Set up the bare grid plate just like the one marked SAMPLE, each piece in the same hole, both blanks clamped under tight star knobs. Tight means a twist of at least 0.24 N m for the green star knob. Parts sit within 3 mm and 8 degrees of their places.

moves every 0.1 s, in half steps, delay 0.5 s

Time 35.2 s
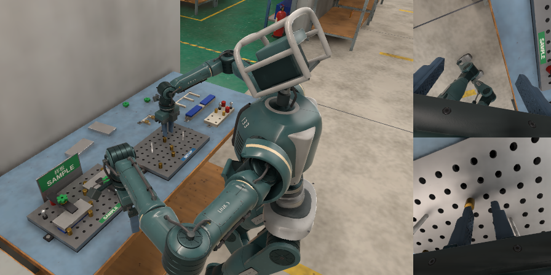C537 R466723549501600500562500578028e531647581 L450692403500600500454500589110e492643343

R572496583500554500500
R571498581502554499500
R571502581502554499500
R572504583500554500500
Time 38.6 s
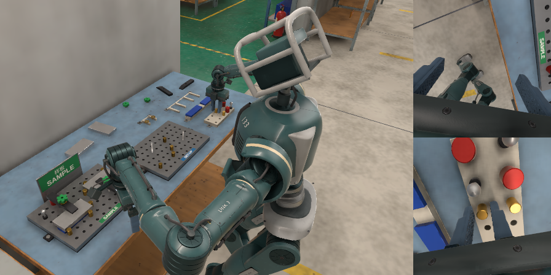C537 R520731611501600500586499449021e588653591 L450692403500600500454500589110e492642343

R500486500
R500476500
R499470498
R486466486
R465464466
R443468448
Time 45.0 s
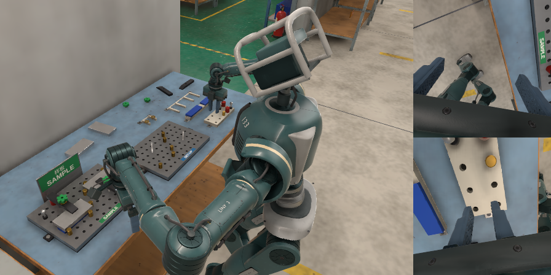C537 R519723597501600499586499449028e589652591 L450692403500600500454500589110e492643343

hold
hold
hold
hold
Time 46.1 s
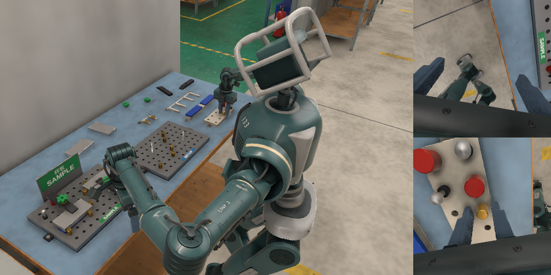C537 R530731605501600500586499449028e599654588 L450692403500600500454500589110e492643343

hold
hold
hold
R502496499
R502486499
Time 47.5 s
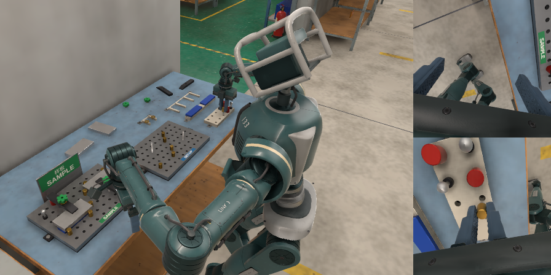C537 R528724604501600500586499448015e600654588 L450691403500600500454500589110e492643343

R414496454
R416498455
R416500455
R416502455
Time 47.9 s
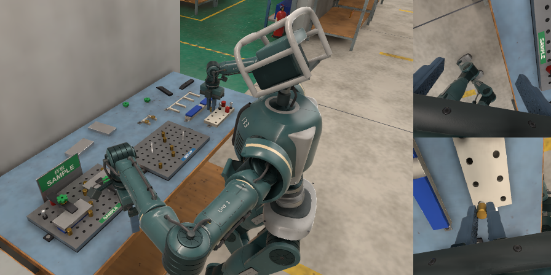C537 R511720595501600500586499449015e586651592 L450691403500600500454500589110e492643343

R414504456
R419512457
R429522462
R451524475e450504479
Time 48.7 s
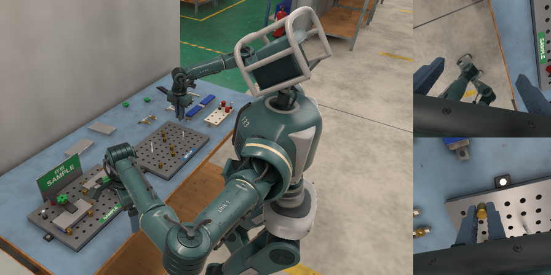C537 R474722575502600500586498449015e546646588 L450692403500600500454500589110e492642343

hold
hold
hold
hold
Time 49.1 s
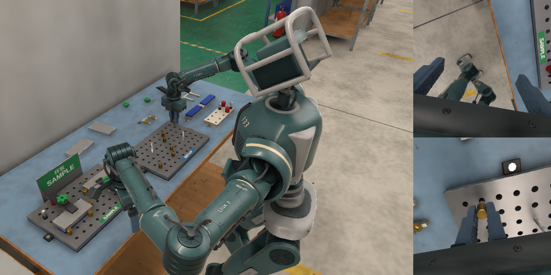C537 R469725573501600500586499449015e539648586 L450691403500600500454500589110e492642343

R503500501
hold
hold
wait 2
R497502499
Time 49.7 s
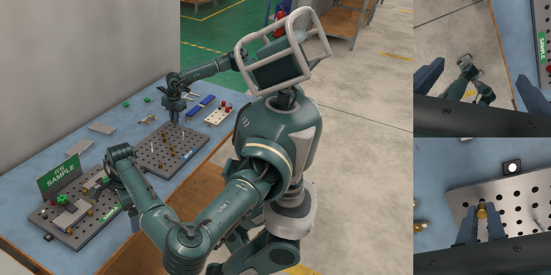C537 R469725573501600500586499449015e539647585 L450692403500600500454500589110e492642343

R497506499
R499508498
R502510499
R502510499
R500510500
R500508500
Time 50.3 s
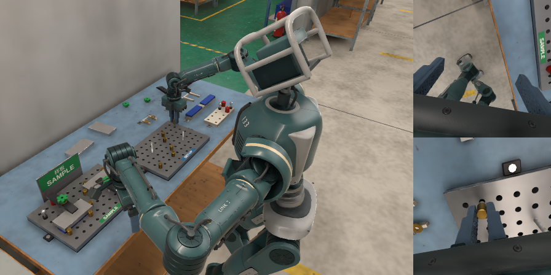C537 R469726573501600500586499449015e539647586 L450692403500600500454500589110e492642343

R500510500
R500510500
R500508500
R500508500
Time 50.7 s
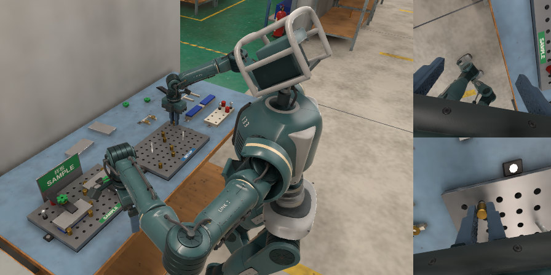C537 R470728573501600500586499449015e539648585 L450692403500600500454500589110e492642343

R500506500
R500504500
hold
hold
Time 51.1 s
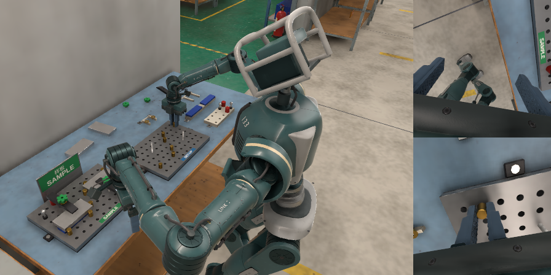C537 R470730573501600500586499449015e538649585 L450692403500600500454500589110e492642343

R500500500500500500521
R500496500
R500482500
R505468502
R530462519
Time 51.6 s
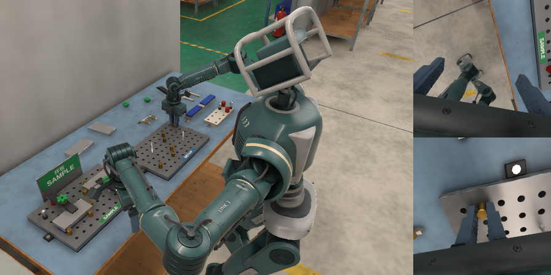C537 R470731573501600500586499449015e538650585 L450692403500600500454500589110e492642343

R558462537
R577472549
R587480554
R590486557
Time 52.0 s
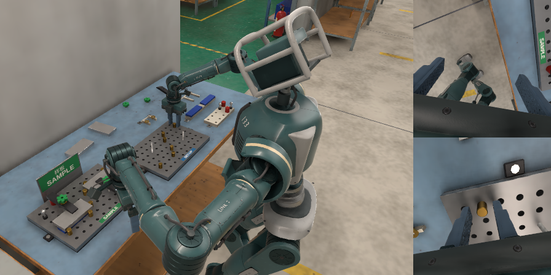C537 R470728573501600500586499449036e539649585 L450692403500600500454500589110e492642343

R592490556
R592494556
R592496556
R590498557
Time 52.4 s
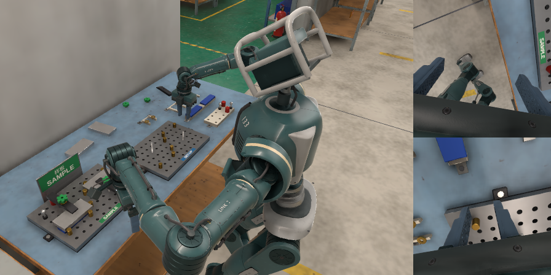C537 R483721581501600500586499449036e552646590 L450692403500600500454500589110e492642343

R592500556
R592504556
R590508557
R582518552e560520477
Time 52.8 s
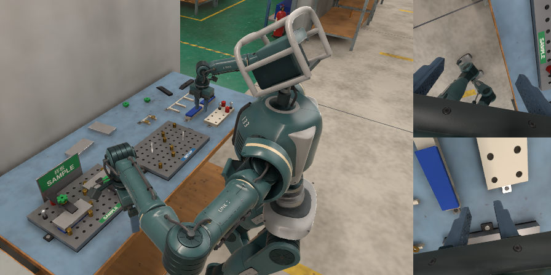C537 R503719594501600500586499449036e574648593 L450692403500600500454500589110e492642343

R568530542e545518482
R540538524e520510491
R513542508
R501536502
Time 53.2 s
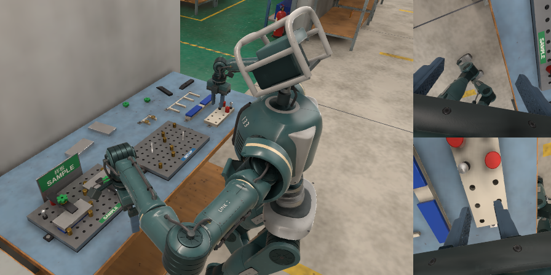C537 R523719606500600500586499449036e593652590 L450692403500600500454500589110e492642343

R500528500
R500516500
hold
hold
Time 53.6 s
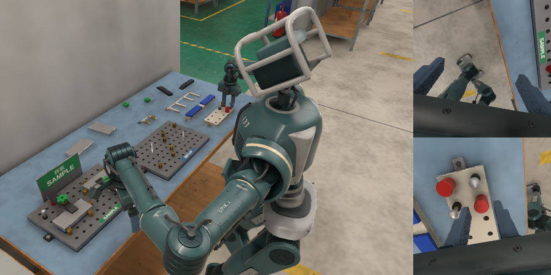C537 R535726614501600499586499449036e603656586 L450691403500600500454500589110e492643343

hold
R500500500500500500464
hold
hold
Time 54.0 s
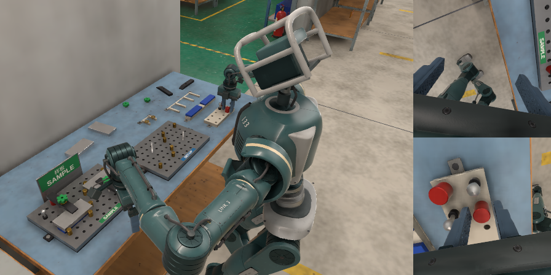C537 R535731614501600500586499449036e602655587 L450692403500600500454500589110e492642343

hold
hold
hold
R500494500
R500486500
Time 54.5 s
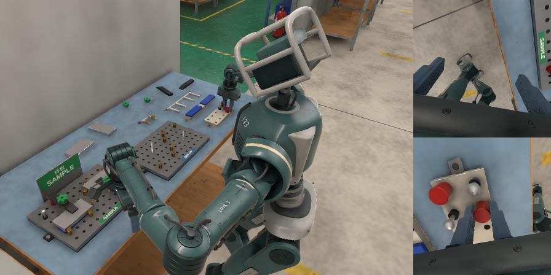C537 R535731614501600500586499449023e602655587 L450692403500600500454500589110e492642343

R498478501
R498470501
R487464488
R464458470
R443462454
R431470442
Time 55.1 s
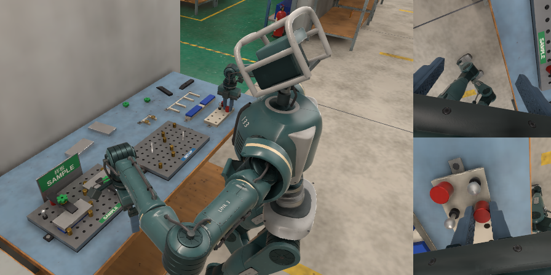C537 R535730614501600500586499449023e602655587 L450692403500600500454500589110e492642343

R422478436
R422484436
R422488434
R419490433
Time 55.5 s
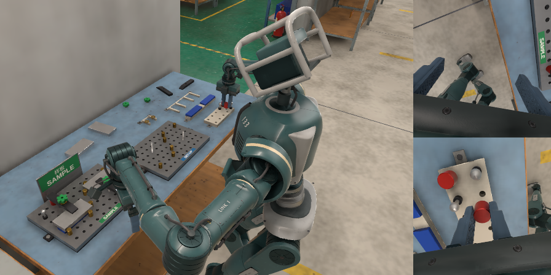C537 R532722611501600500586499449023e601655587 L450691403500600500454500589110e492642343

R422492434e417476506
R422494434e418472502
R420494435
R422496434
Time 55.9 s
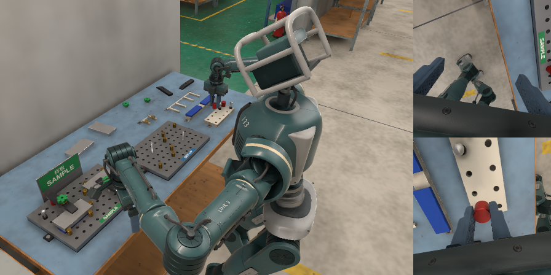C537 R515717598501600500586499449023e589651591 L450692403500600500454500589110e492642343

R422498434
R422498434
R422500434
R422500434
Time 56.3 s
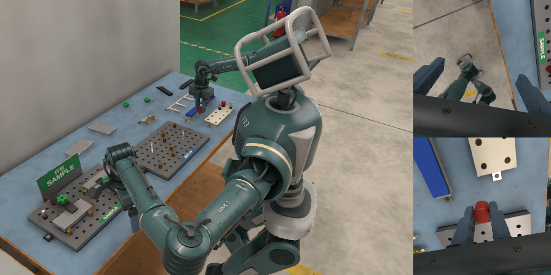C537 R498715583501600500586499449023e570646593 L450692403500600500454500589110e492643343

R422502434e416492460
R420504435
R420506435
R422508434
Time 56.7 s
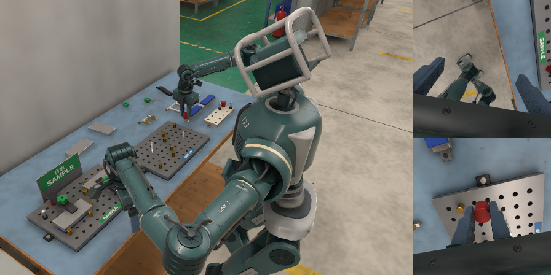C537 R481715569502600500586499449023e550644589 L450691403500600500454500589110e492643343

R423510434
R424514436
R428524441499498503500
R438534450
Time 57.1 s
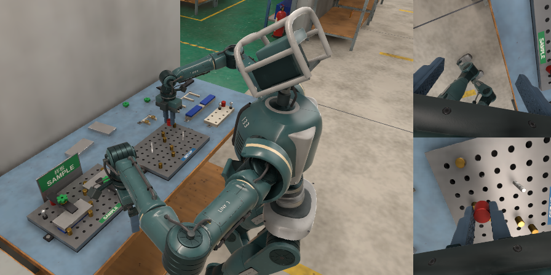C537 R463715554502600500586498449023e530643580 L450691403500600500454500589110e492643343

R458534466
R482524485
R496512499
hold
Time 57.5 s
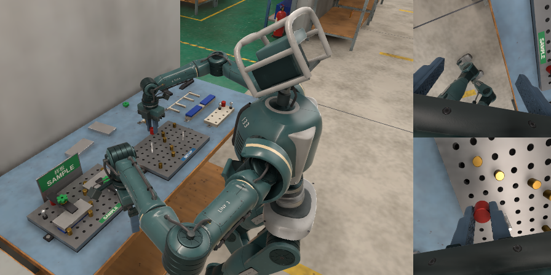C537 R446718540502600500586498449023e513646566 L450692403500600500454500589110e492643343

hold
hold
R501500502
R499502503
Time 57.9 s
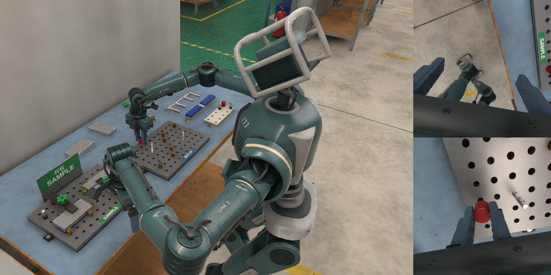C537 R437724532501600499586499449023e505652555 L450692403500600500454500589110e492643343

R498506501
R500508500
R500510500
R500510500
R500510500
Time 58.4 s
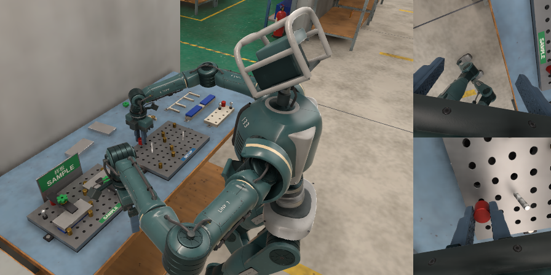C537 R436725532501600499586499449023e505652555 L450692403500600500454500589110e492643343

R500510500
R500510500
R500510500
R500510500
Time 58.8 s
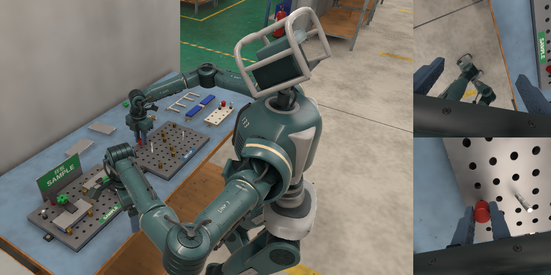C537 R436726532501600499586499449023e505653555 L450692403500600500454500589110e492643343

R500510500
R500506500
hold
R500502500
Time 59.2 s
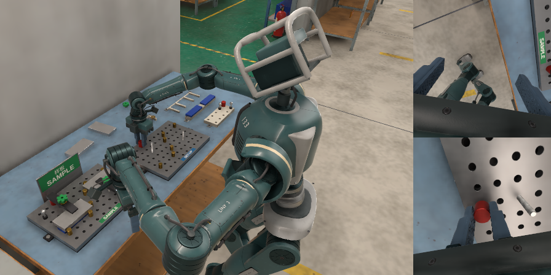C537 R436729532501600499586499449023e505654555 L450692403500600500454500589110e492643343

hold
hold
R500502500500500500513
R500498500
